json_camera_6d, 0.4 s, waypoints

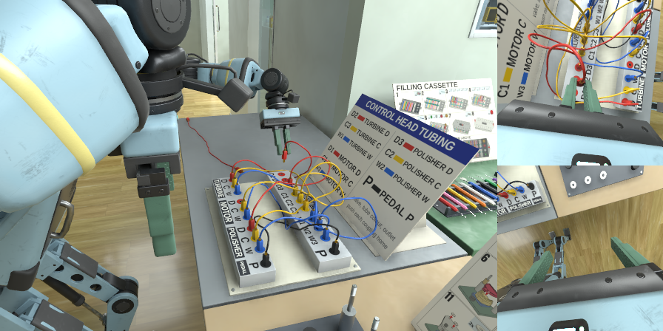R -96 49 363, -1 88 47, 22 46 -86, 110. L 103 -44 932, 12 99 -9, -97 10 -22, 14. Base. Camera 525, 1 -88 -47
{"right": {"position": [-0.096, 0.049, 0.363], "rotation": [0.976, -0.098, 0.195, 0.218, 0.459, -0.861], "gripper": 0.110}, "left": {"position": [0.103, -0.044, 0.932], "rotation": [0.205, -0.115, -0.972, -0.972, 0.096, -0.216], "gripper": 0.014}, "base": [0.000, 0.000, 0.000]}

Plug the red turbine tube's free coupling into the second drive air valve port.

{"right": {"position": [-0.096, 0.049, 0.364], "rotation": [0.976, -0.097, 0.195, 0.218, 0.459, -0.861], "gripper": 0.110}, "left": {"position": [0.108, 0.004, 0.940], "rotation": [0.200, -0.142, -0.969, -0.972, 0.098, -0.215], "gripper": 0.000}, "base": [0.000, 0.000, 0.000]}
